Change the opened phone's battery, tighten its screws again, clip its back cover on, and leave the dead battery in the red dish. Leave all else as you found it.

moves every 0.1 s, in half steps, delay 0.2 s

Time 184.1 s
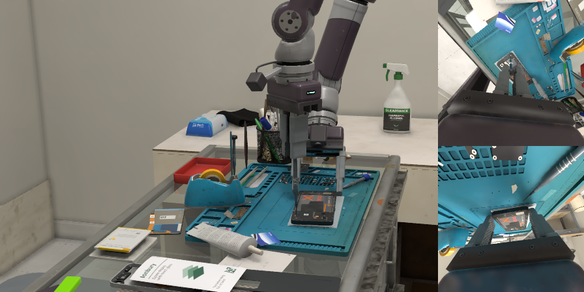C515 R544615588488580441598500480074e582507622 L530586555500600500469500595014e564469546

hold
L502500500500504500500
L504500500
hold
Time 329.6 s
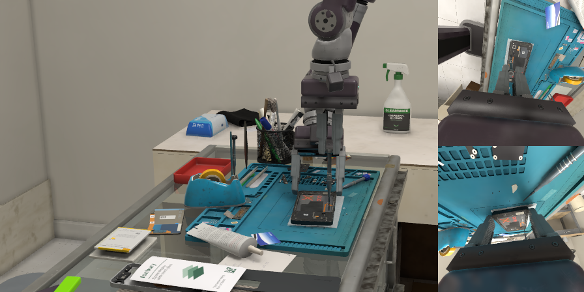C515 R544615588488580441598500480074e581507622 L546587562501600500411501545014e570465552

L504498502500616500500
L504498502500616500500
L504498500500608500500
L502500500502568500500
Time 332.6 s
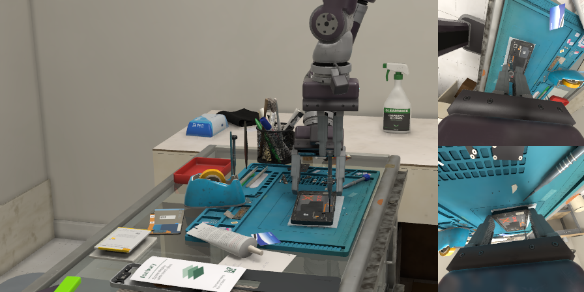C515 R544615588488580441598500480074e581507622 L547588563500600500400500498014e570466553

L502500500500396498500
L502500500500432500500
L502498498500474500500
hold
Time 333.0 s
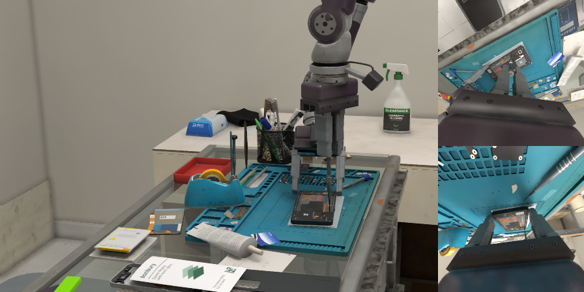C515 R544615588488580441598500480074e581507622 L546588563500600500424500435014e569466553

hold
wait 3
L504498498
L503498494
L503498492
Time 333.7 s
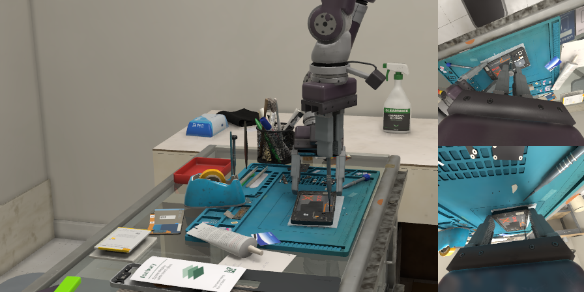C515 R544615588488580441598500480074e581507622 L546588563501600500426501433014e569466553

L503498494
L503496494
L502494496
L504494496
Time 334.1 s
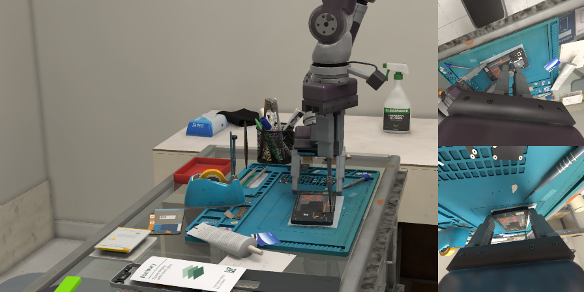C515 R544615588488580441598500480074e581507622 L546588561501600500425501433014e569466552

L504496498
hold
hold
L493480505500496500500
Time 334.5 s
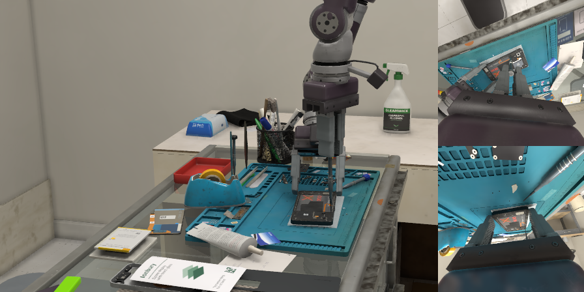C515 R544615588488580441598500480074e581507622 L547587561501600500425501433014e570465551

L483466510500488502500
L469466527500460502500
L459478544500430502500
L454488554500412502500
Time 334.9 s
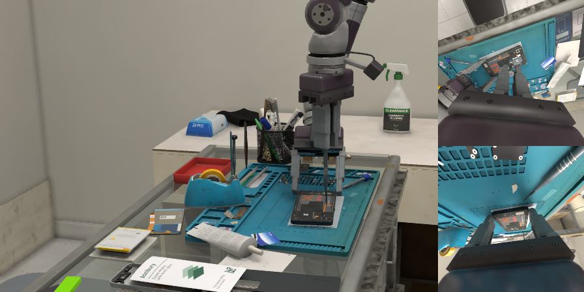C515 R544615588488580441598500480074e581507622 L543583563500600500435500424014e571463551

L456492554502408502500
L456494554504406504500
L456494554504406504500
L456494554504406504500
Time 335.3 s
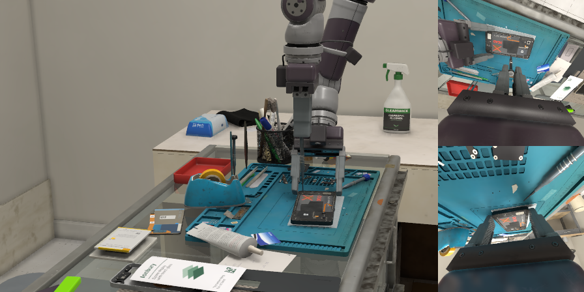C515 R544615588488580441598500480074e581507622 L533581574499600499495499400014e568466557

L456494558504404504500
L456496570504408504500
L459500584504412504500
L466502595504426502500
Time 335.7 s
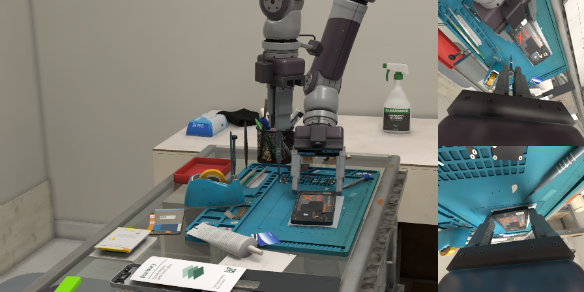C515 R544615588488580441598500480074e581507622 L522580589497600499565501424014e565471564

L471504602504438502500
L476506598504450502500
L478506592502460502500
L473508570502474502500
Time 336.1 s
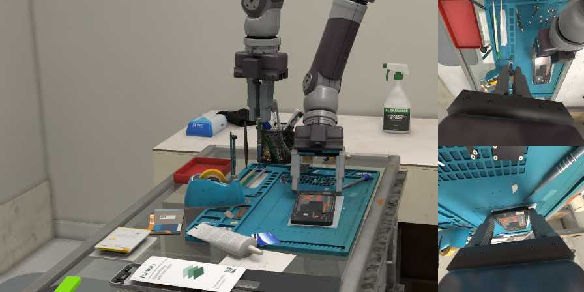C515 R544615588488580441598500480074e581506622 L517581607497600498589502455014e562481575

L467510545502484502500
L463512524
L467512513
L479514506
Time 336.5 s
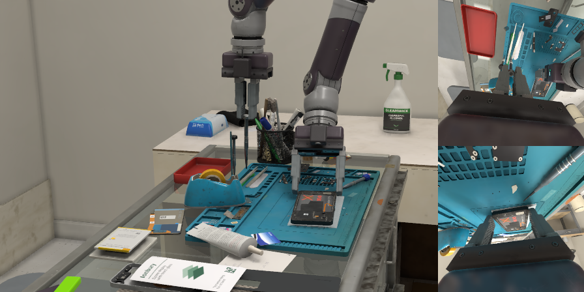C515 R544615588488580441598500480074e581506622 L510584618497600497595502467014e558492581

L492514501
hold
hold
hold
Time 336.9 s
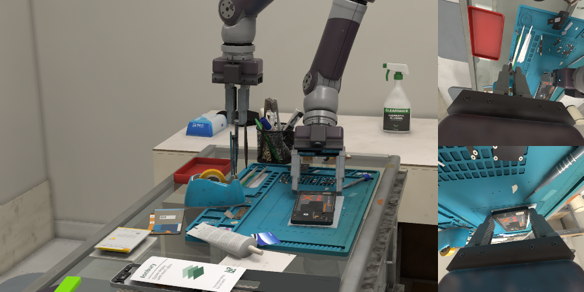C515 R544615588488580441598500480074e581506622 L507586619496600498594503467014e556497581

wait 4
L502498498
hold
hold
L500504498500500498500
L500508498
L502508496500500498500
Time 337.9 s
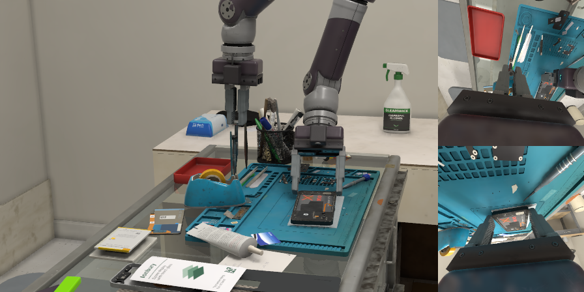C515 R544615588488580441598500480074e581506622 L506587619497600498594503467014e556497581

L504506496
L504504498
L502502500
L502502500
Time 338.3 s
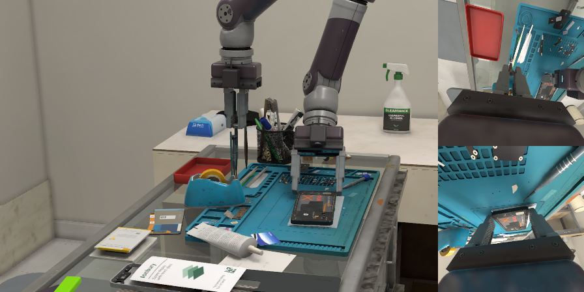C515 R544615588488580441598500480074e581506622 L506588619498600498594502467014e556499581

L502502498
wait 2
L502498498
L502496498
L502494496
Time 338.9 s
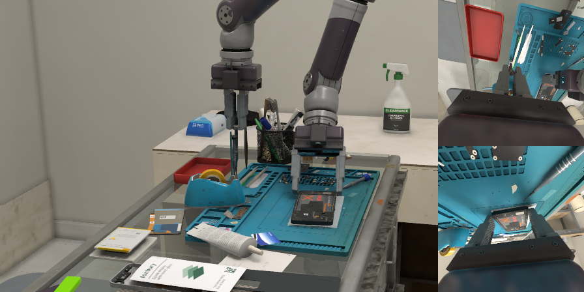C515 R544615588488580441598500480074e581507622 L506589619497600498594502467014e555499581

L504494496
L504498496
hold
L502502500
